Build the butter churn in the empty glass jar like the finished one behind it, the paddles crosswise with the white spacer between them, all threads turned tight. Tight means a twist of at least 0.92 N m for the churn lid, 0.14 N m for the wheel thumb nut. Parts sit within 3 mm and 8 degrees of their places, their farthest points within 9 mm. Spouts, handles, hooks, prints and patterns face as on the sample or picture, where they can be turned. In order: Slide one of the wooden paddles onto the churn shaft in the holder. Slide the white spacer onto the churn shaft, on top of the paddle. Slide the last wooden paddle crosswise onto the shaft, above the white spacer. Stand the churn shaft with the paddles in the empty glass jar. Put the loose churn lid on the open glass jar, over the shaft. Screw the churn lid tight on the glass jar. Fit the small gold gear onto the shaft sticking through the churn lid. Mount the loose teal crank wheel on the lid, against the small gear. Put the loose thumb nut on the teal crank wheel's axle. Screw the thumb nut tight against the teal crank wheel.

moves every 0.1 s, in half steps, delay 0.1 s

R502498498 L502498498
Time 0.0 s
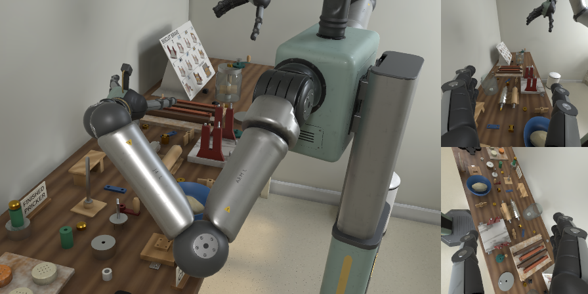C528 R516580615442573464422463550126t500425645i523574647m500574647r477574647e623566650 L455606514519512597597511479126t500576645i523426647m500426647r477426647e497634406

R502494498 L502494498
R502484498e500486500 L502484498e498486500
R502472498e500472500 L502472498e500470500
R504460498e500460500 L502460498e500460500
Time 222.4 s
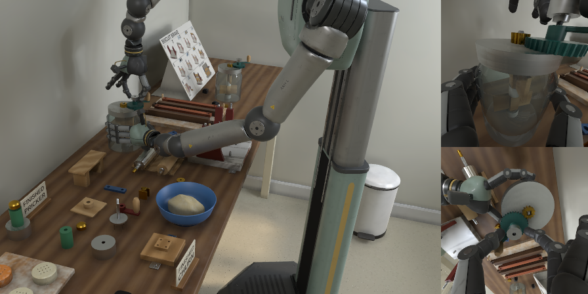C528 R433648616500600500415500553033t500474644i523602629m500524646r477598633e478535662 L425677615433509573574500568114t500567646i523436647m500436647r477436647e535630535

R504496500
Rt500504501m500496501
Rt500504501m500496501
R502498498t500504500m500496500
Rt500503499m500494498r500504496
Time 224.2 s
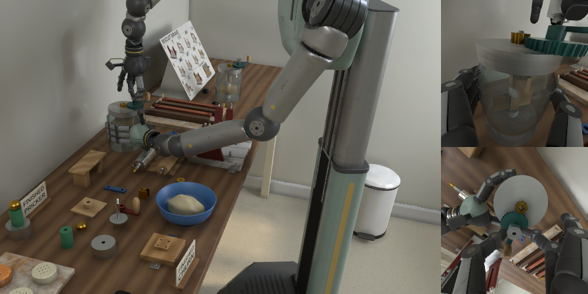C528 R433648616500600499454500589021t500479644i523582643m500518646r477587641e478539665 L425677615433509573574500568114t500567646i523436647m500436647r477436647e535630535

R504500498500606502500t500514495i500497501m500478491r500499500
R504502498500602502500t500516493m500475489e498522500
R504502498500598500500t500518492m500473487
R504500498500590500500t500520491m500470485r500497501
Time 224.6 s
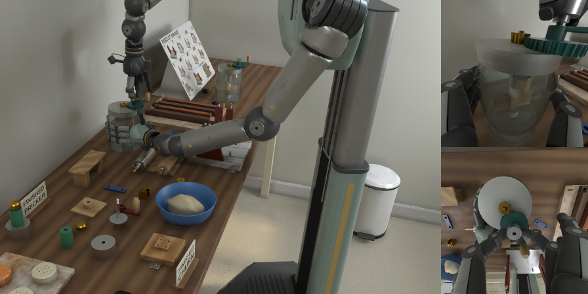C528 R433648616500600500521500598020t500480644i523578645m500518646r477584643e478545667 L425677615433509573574500568114t500567646i523436647m500436647r477436647e535630535

R504500498500564500500r500496502
R504500498500528500500r500495502
Rr500495502
hold
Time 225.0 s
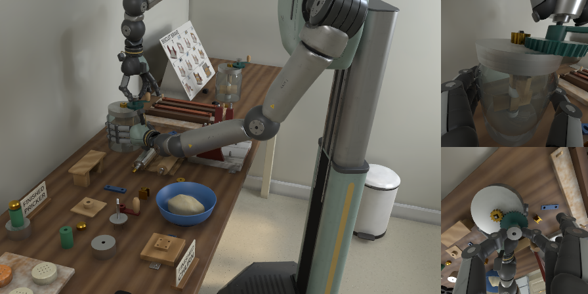C528 R433648616501600500570500571019t500480644i523578645m500517646r477582643e478548667 L425677615433509573574500568114t500567646i523436647m500436647r477436647e535630535

hold
Rt500510496m500484494r500500501
Rt500501500m500499500r500501500
Rt500499500m500501500 Lt500476503m500512502r500514503
hold
Rt500499500
Rm500501500
Rt500497500m500503500
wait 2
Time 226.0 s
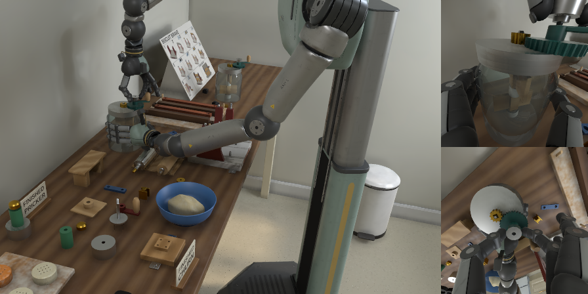C528 R434648616501600500570500571025t500477644i523578645m500520646r477579645e478548667 L425677615433509573574500568114t500567646i523436647m500436647r477436647e535630535

Ri500507497m500502500r500507496
Rt500499500i500514492r500514492
Ri500514492m500502500r500514492
R502498498500482500500t500499500i500513491r500513491
